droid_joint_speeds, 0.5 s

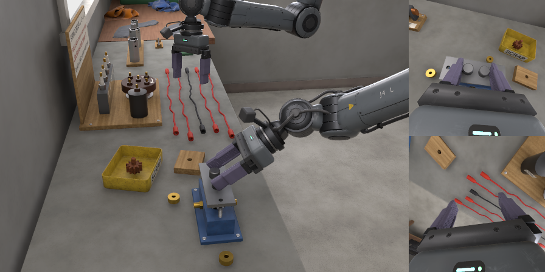R joints 10 -6 -25 95 25 -103 128, 459 -46 1030, 2 15 -99, 80 -60 -7, 94. L joints -15 58 -51 111 42 -34 -130, 379 355 967, 80 13 -59, 16 -99 0, 60. Torso joints 726. Base. Camera 385 1055 1465, 3 -87 -50, -100 -3 0

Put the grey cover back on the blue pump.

[0.00, 0.00, 0.00, 0.00, 0.00, 0.00, 0.00, 0.00, 0.01, -0.03, -0.01, -0.05, 0.00, 0.03, 0.00, 0.47, 0.000, 0.000, 0.000, 0.000]
